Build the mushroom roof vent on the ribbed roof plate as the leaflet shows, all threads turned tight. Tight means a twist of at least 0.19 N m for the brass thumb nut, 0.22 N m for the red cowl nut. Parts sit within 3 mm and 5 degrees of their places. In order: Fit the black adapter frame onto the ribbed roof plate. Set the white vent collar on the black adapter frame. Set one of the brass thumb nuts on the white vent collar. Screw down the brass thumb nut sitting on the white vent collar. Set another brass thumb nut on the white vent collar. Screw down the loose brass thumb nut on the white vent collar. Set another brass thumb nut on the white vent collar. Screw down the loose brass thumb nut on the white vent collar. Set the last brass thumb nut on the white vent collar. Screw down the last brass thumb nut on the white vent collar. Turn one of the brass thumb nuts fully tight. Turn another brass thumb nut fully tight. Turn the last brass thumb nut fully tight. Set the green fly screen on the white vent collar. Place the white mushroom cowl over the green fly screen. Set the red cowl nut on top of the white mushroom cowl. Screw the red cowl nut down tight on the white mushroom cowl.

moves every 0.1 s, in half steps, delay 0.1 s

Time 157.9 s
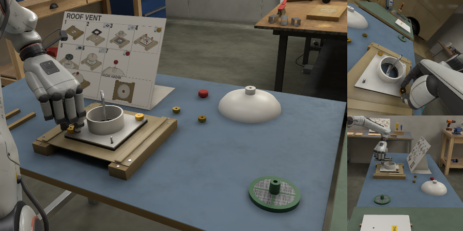C528 R426615457500600501571501430004t512549676i526585678m509563599r486559588l469558579e423520381

Rt511511497i499488496
Rt510504498i500496498
Rt510496500i499504500
Rt509495501i498505500
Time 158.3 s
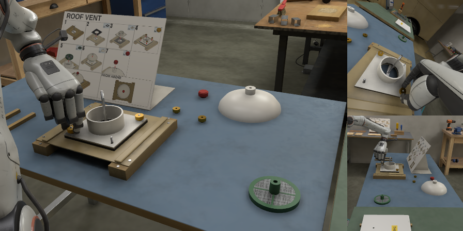C528 R425615457500600501571501430007t516547675i523586678m509563599r486559588l469558579e423520381

hold
Rt500498500
Rt499499500i501501500
hold
Ri499500500m500500501
Ri499501500m500498505r500498504l500500502
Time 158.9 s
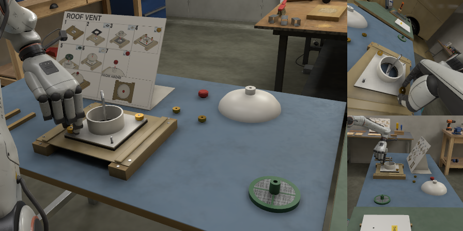C528 R425615457500600501571501429014t522542676i523590678m509563599r486559588l469558579e423520381

Rt499500501m500498506r500497505
R501494498t499497501i500503500r500498505l500500502
R503470505500498500500t499492500i499508500m499501502l500500502
R503442518500494500500t500487500i500513500
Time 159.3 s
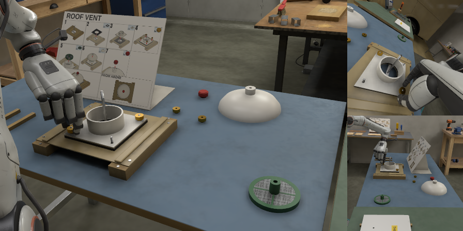C528 R425614457500600501571501429015t521540677i522593678m509561605r486557594l469558581e423520381

R508436544500486500500l501499501
R517446571500480500500i500506500l501499501
R532462584500476500500
R547472584500474500500l501499501
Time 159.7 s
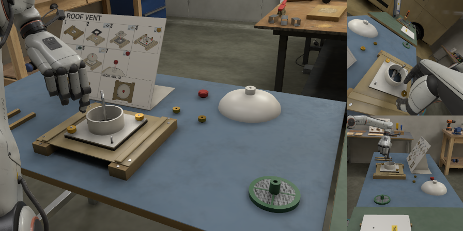C528 R428601469499600500578501438034t521528677i522605678m508562605r486557594l469557583e423523384

R566484575502474501500
R579492564502476499500l500499501
R588494556504474499500l500499501
R590496555504474499500
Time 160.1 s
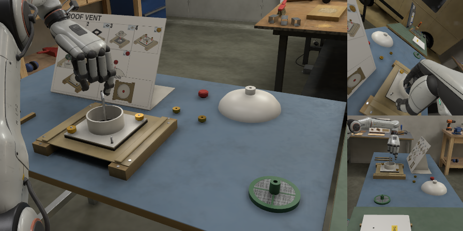C528 R442598484499600499588500453034t521528677i522605678m508562605r486557594l470556584e426531393

R591498553502474499500
R591500553502474499500
R591500553504474499500
R592500549504476499500
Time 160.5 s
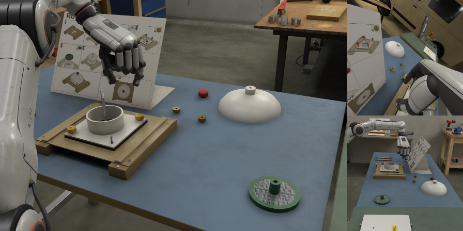C528 R461598496499600499596501471034t521528677i522605678m508562605r486557594l470555585e433537398

R597510540502476499500
R598520530502474499500
R595534508504474499500
R586546489504476499500
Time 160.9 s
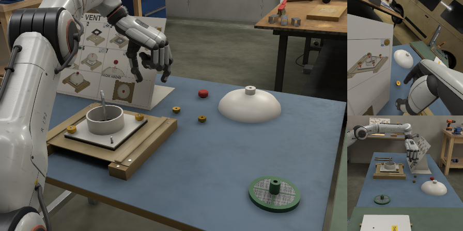C528 R483603504499600499600501492034t521528677i522605678m508562605r486557594l470555585e443539399

R574552480504478499500
R557552481504480499500
R535546485504486499500
R517536490502494499500
